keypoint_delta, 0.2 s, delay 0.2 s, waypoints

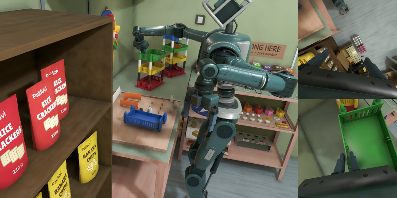R -4 510 1916, 28 86 42, 85 -1 -53, 15. L 218 466 831, -1 100 1, 64 1 -77, 110. Base. Camera 1580, 3 42 91, 100 -7 0

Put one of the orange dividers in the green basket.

R506438490486504497490504503 L499500500502500501502500501 B500500500
